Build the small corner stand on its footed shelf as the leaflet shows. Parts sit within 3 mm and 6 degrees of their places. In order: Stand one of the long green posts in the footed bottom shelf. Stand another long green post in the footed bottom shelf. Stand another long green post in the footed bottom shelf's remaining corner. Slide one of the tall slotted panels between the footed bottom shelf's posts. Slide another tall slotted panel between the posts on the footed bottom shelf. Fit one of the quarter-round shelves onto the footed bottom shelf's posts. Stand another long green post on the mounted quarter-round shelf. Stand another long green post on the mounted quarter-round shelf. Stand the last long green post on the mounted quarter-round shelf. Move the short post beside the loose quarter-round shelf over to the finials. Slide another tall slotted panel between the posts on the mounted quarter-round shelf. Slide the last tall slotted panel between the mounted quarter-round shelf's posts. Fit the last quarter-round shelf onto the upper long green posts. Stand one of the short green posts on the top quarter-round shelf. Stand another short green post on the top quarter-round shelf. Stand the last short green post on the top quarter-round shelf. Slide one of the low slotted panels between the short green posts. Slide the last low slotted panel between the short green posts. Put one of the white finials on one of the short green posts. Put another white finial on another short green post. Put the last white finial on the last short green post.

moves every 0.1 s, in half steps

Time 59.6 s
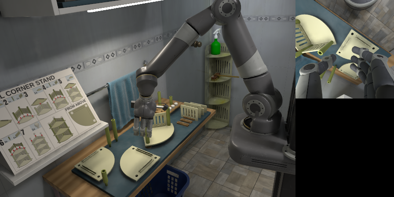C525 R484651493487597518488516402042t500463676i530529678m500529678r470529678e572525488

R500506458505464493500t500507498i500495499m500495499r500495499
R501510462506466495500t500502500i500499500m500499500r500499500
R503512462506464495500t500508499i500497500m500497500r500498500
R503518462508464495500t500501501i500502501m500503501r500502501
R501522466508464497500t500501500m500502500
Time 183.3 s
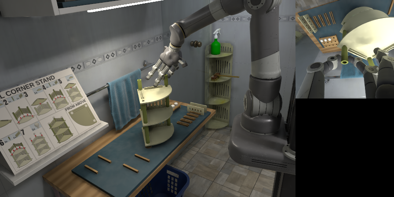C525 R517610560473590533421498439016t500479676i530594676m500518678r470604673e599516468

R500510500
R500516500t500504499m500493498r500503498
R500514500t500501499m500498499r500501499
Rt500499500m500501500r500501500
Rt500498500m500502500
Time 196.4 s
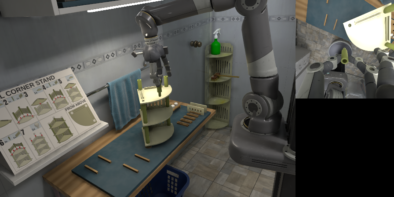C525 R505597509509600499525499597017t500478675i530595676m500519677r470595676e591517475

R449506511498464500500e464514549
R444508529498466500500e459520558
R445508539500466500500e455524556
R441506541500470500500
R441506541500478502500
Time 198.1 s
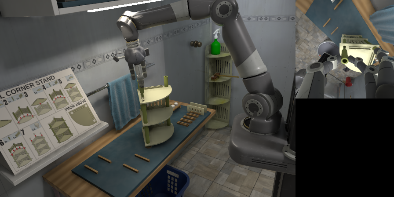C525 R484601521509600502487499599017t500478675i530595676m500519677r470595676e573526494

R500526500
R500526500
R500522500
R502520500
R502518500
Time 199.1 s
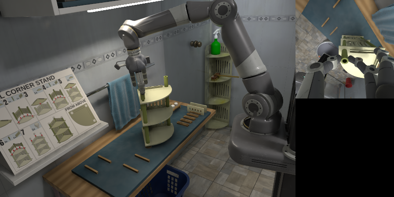C525 R484610521509600502488499599017t500478675i530595676m500519677r470595676e573527495

R500508500
R500516500t500504499m500494498
R500514500t500501500m500498500
Rt500499500m500501500
Rt500498500m500502500
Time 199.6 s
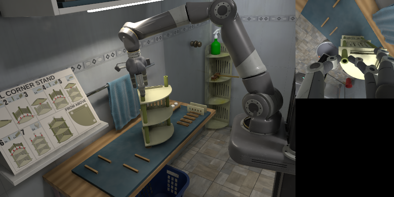C525 R484612520509600502488499599020t500477676i530595676m500520678r470595676e573527496

R500502500t500497500m500503500
Rt500496500m500504500
Rt500494500i500514493m500506500r500515492
Ri500520489r500517491
Ri500522486r500517490
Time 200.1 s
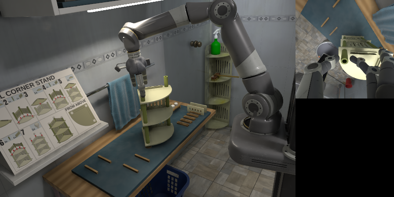C525 R484612520509600502488499599032t500471676i530610669m500526678r470608669e573527496

R500498500t500503500i500519486m500498500r500519486
R500480500t500505500m500496500
R502456502
R521448510502496500500t500505500m500496500
R544456522500492500500t500505500m500496500
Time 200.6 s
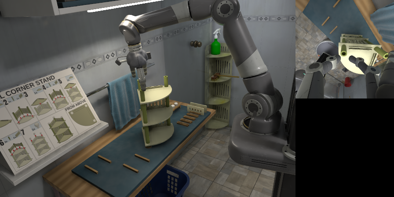C525 R486605521509600503486498599024t500476676i530624657m500523678r470624658e575526493

R569474536500486498500m500496500
R584490545500478498500t500502499i500499501m500497499
R586498544500472498500t500501500i500500499m500499500
R582500541500466498500t500502500i500499500m500498500
R576502539500464498500t500504499i500497503m500494498r500495504
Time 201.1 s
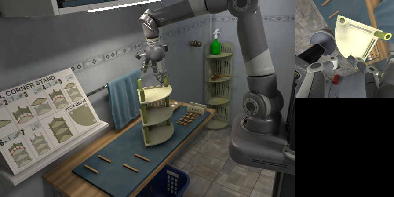C525 R509602533508600505461499592015t500480675i530623658m500518678r470624657e589519485

R574504540502464498500t500500501i500501499m500500501r500501500
R572504542502464498500m500501501
R572504544500464496500t500498501
R568504546500466496500i500505496
R565504550502466498500i500505496
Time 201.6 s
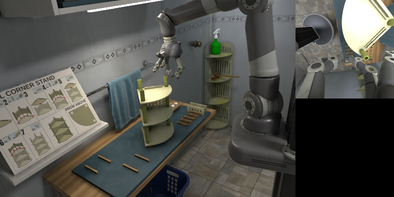C525 R529603545508599508432499573015t500480676i530621660m500518678r470625657e596517476

R563502555502464498500
R561504557502464498500
R556504563502464498500
R552504564502464498500
R548504568502464500500
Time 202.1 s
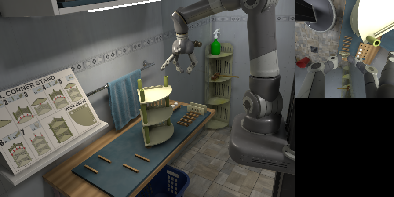C525 R545604562505599511411499545015t500480676i530625657m500518678r470625657e599517476

R544504570502464500500
R539504573502466498500
R537506575502466498500e510508547
R535508575502464500500
R537512575502464500500
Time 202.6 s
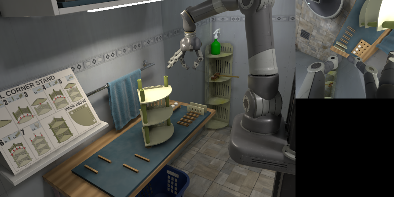C525 R554605581502599513401500516015t500480676i530625657m500518678r470625657e601518487

R532522571502464500500
R530534568504464500500
R527546560504464500500
R523558552502464500500
R518568541502464502500
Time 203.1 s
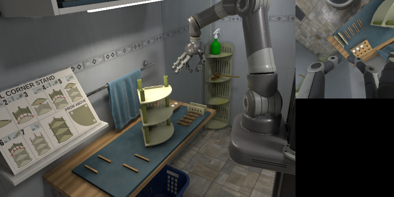C525 R563618599497599514403500477015t500480676i530625657m500518678r470625657e604523501

R512576527502464502500
R507580513504466502500
R503580508504466500500
R502582502502464500500e521520534
R502584500502464502500
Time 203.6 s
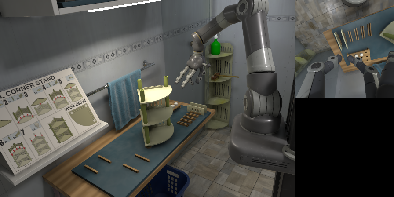C525 R564640603491599513416500446015t500480676i530625657m500518678r470625657e608529512

R502584500502464502500
R500586498502464502500
R500594500502468502500
R502600500502472502500
R500590500502480500500
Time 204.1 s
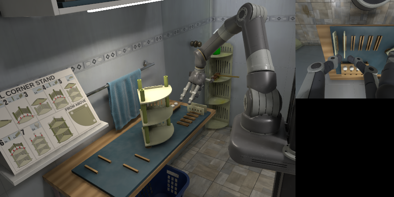C525 R565666603487599511436500423015t500480676i530625657m500518678r470625657e613538525

R500574498502490500500
R500542498500496500500
R500514498
R500500500
hold
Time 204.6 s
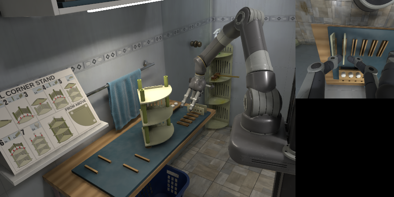C525 R564674602487599510439500421015t500480676i530625657m500518678r470625657e613543530

R500500500
R500516500
R500536500
R500544500
R500536500
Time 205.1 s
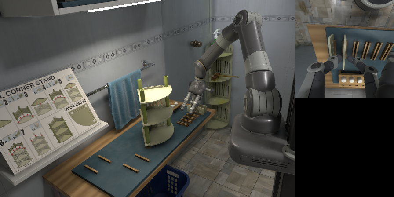C525 R564681602487599510438500421015t500480676i530625657m500518678r470625657e612546533

R500522500
hold
hold
Rt500503500m500497500
Rt500506500m500495500
Rm500495500
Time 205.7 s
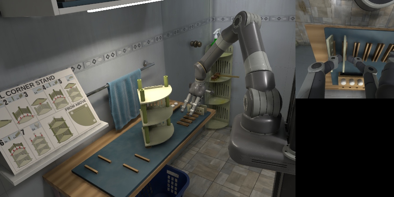C525 R564683603487599510438500421011t500482676i530625657m500516678r470625657e612547535

Rt500506500m500495500
Rt500506500m500495500
Rt500506500m500494500
Rt500505497i500499501m500491496r500499501
Rt500511494i500496504m500481490r500494505
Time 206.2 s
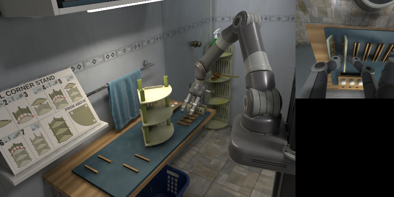C525 R564683603487599510438500421002t500487677i530625657m500512679r470625657e612547535

Rt500518490i500492507m500471483r500493506
R500490500i500492507m500472485r500493506
R500478498t500518491i500492507r500492506
R500470498i500491506r500492506
R500468500i500493505r500492506
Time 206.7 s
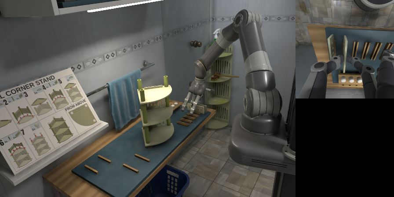C525 R564679602487599511438500421000t500488675i530613667m500511678r470614666e612545533

R500480502i500496503r500492505
R500492500r500492505
hold
R500500500i500501499r500494503
R500498500
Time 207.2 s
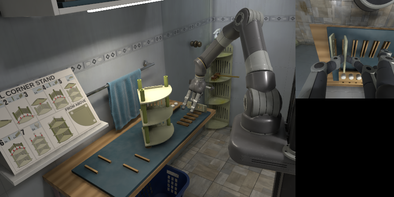C525 R564676602487599510438500421000t500488675i530608670m500511678r470604672e613544531

R500476500500498500500
R500446500500496500500i500497502r500496502
R500420500500494502500i500496503r500496502
R500406500498490502500
R500402500498484500500i500499500r500497501
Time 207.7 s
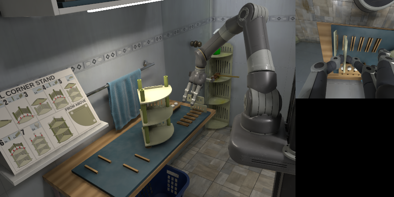C525 R564663603485598510441500419000t500488675i530606672m500511678r470598675e615537524

R500400500498482500500i500503498m500472485
R500400500496482500500
R500400500496482500500
R494400499496480500500
R490402495496480500500e504488482
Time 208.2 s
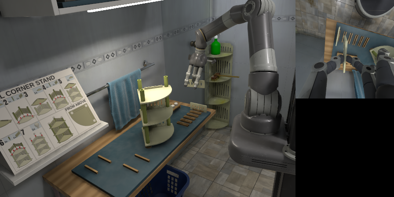C525 R564633602484599506458498409000t500488675i530606672m500511678r470595676e616531515

R477404488498482500500
R466410483498482500500
R447420473496480500500
R435434466496480500500
R426450460496482500500
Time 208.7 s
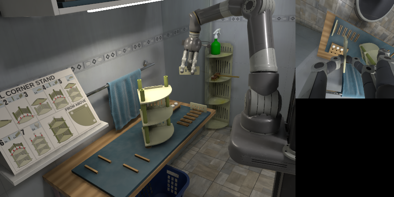C525 R553610596483598501475496403000t500488675i530606672m500511678r470595676e613528510

R420462455496482500500
R416472453498482500500
R414480454498482500500
R413482452498480500500
R413484452496480500500
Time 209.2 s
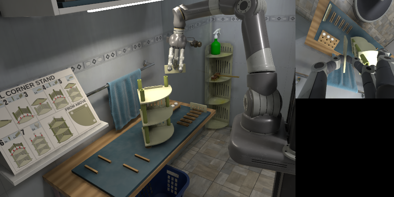C525 R530602584483598495493494400000t500488675i530606672m500511678r470595676e605528511

R413484452498482500500
R411486452498482500500
R411492452498482500500
R414502454498484502500
R428520460498490502500e470518521
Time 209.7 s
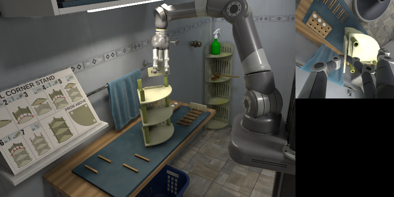C525 R506600570485598491509492401000t500488675i530606672m500511678r470595676e594531515

R445534469500494500500
R468532483500496500500
R487518493
R500506498
hold
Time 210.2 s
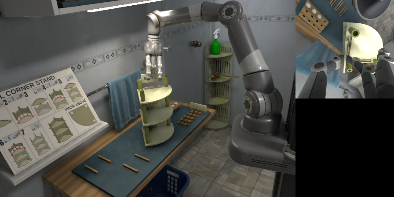C525 R498606566485598490513492401000t500488675i530606672m500511678r470595676e590534518

hold
hold
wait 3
R501500490
R504500478
R504500474
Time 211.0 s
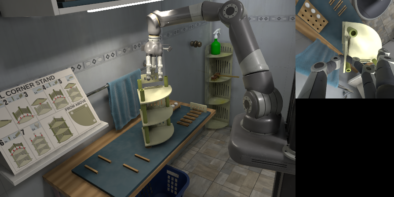C525 R498606563485598490513492401000t500488675i530606672m500511678r470595676e591533516

R504500478
R503504484
R501508488
R499514494
R500520498
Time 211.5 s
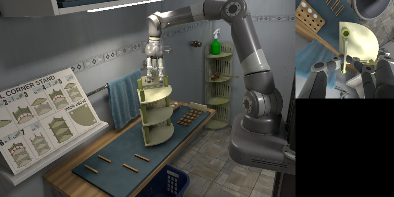C525 R498608559485598490513492401000t500488675i530606672m500511678r470595676e592531514

R500522500
R500520500
R500516500
R500512500
R500508500
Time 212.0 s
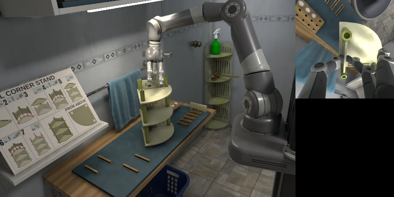C525 R498612559485598490513492401000t500488675i530606672m500511678r470595676e592532515

hold
hold
Rt500513494i500501499m500478489r500499500
Rt500505498i500501500m500492497r500499500
Rt500499500m500501500r500501500
Rt500498500i500502499m500502500r500501500
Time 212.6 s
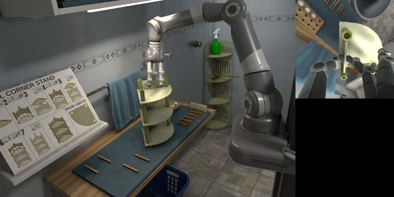C525 R498613559485598490513492401003t500487676i530605672m500513678r470595676e592532515

Rt500497500m500503500
Rt500496500i500499501m500503500
Rt500494500i500508494m500505500r500514492
Ri500509493m500504500r500519489
Ri500515489r500520488
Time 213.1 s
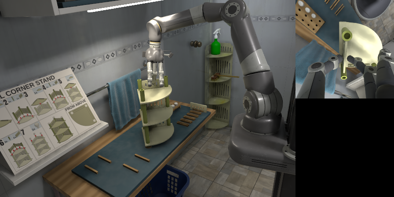C525 R498613559485598490513492401014t500481676i530609669m500518678r470610668e592532515

Ri500514489m500501500r500516488
Rr500511491
Ri500508493
Rr500504497
Ri500505496r500502498
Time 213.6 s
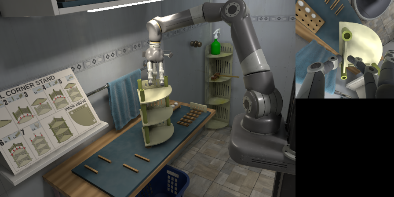C525 R498613559485598490513492401015t500480676i530621660m500518678r470624657e592532515

Ri500505496r500501499
R500496500i500503497
R500476500
R504454502i500501499
R519442512500502502500i500503497
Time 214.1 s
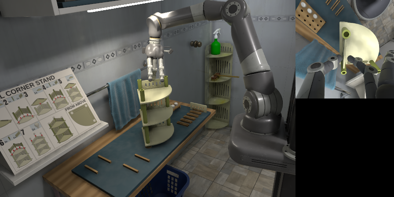C525 R499608560485598490513492401015t500480676i530622660m500518678r470624657e592531514

R539442529500506500500
R560466545500510500500
R575496554500516500500
R581514557502520500500
R582524559502520500500i500504496
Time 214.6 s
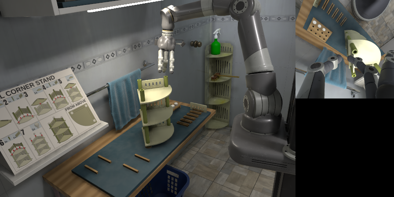C525 R515602572483598493501493400015t500480676i530622659m500518678r470624657e600528510

R579532557502520500500e534498501
R577540555502520500500e534500503
R575546552502520500500e528502503
R571552550504520498500e525504506
R569556548504520498500
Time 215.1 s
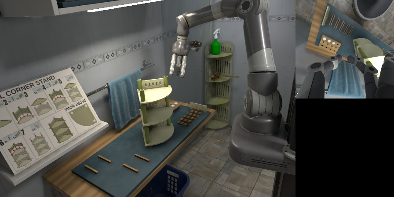C525 R536613586482598498482495402015t500480676i530622659m500518678r470624657e608528511

R566562546502520500500
R562566545502522500500
R558570543504522500500
R558572541504520500500
R558574539504520500500
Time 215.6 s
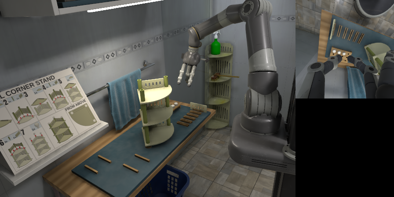C525 R555634600483598504461497408015t500480676i530622659m500518678r470624657e614532516

R556576537504520498500
R549578536502520498500
R543582532502520500500
R541588528504520500500
R534592521504520498500
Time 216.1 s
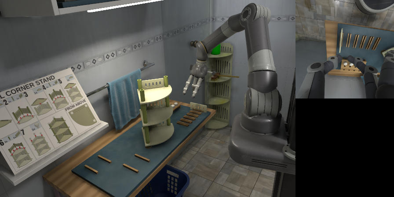C525 R568657609485598508444498417015t500480676i530622659m500518678r470624657e617539526

R524592516504516498500
R513582511502510500500
R507564505502504500500
R502536500
hold
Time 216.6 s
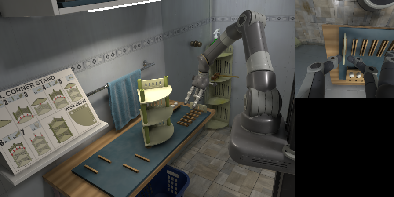C525 R571674611486598510439500421015t500480676i530622659m500518678r470624657e617546534

hold
R500498500
R500502500
R500520500
R498538500
R498544500
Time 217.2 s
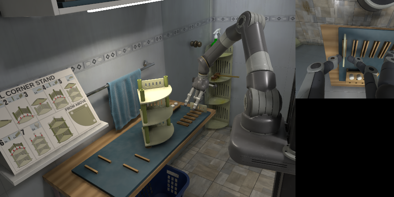C525 R571678611486598511439500421015t500480676i530622659m500518678r470624657e616548535

R500534502
R502520500
hold
hold
Rt500504500i500503498m500496500
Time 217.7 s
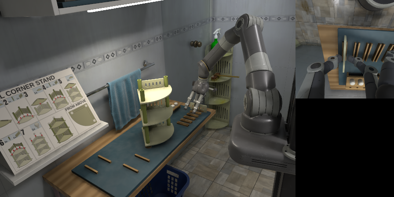C525 R571683611486598511439500421015t500480676i530622659m500518678r470624657e616551538

Rm500495500
Rt500504500m500495500
Rt500504500m500495500
Rt500504500m500495500
Rt500504500m500495500
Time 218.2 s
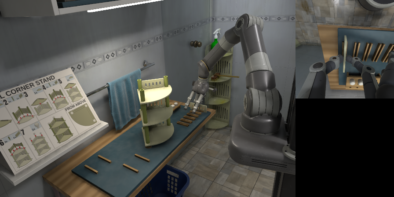C525 R571683611486598511439500421003t500485676i530624657m500512679r470624657e616551538

Rt500502499m500495498
Rt500509496i500495504m500485492r500497503
Rt500515492i500493506m500475486r500494505
Rt500518491i500493506m500473485r500492506
R500498500i500492506r500492506
R500486500i500492506m500473486r500492506
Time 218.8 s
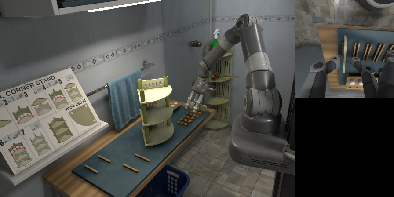C525 R571683611486598511439500421000t500487675i530617663m500510677r470617663e616551537

R500476500i500492506r500492505
R500470500i500492505r500492505
R500472500i500492505r500492505
R500482500i500492505r500493504
Ri500492505r500493504
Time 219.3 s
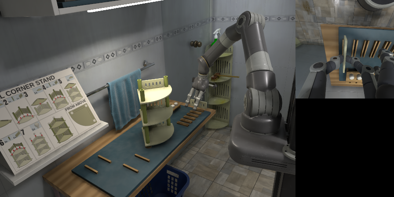C525 R571677611486598511439500421000t500487675i530605671m500510677r470605671e616547535

Ri500493504r500493504
hold
R500494500r500494503
R500468498
R501436494500502500500
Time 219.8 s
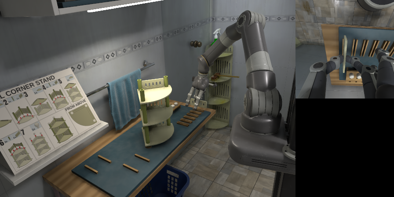C525 R571674611486598511439500421000t500487675i530598675m500510677r470596675e616546533

R503412484500506500500
R502402474498508500500
R502404460498512500500
R503410444498514500500
R508422427498514500500e498444412
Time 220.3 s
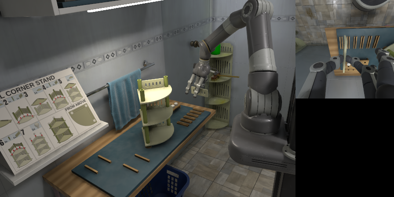C525 R572649602487598512432500427000t500487675i530598675m500510677r470595675e616531515

R509434417496514500500
R510448409496514500500
R507458401496514500500
R509464397498516500500
R509464397498516502500
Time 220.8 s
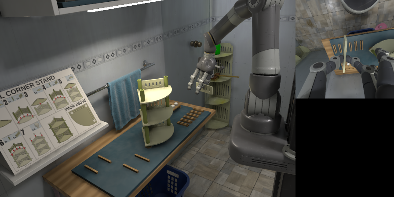C525 R574635577488598513422499437000t500487675i530598675m500510677r470595675e609518486

R507466397496514502500
R503464399496514500500
R493462402496516500500
R479460405496514500500e460512385
R474468432496510500500e483512421
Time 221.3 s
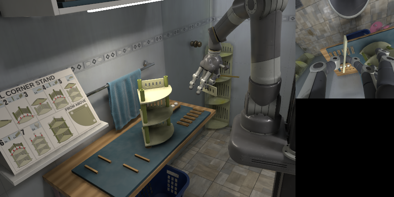C525 R573625552489598514415498448000t500487675i530598675m500510677r470595676e594517450

R470478460496508500500e500506460
R472484476496508500500e514502481
R470482477496506502500e529500487
R463480473498506502500e535498491
R438474477498510500500e522498496
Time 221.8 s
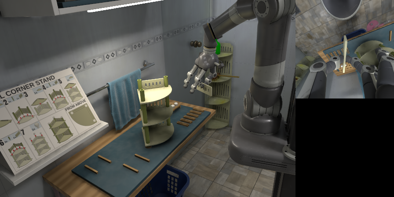C525 R564618541489598514411496455000t500487675i530598675m500510677r470595676e598518442

R412468482498514500500
R399466489498514500500
R397468497498514502500
R398472501498514504500
R396472501498514504500
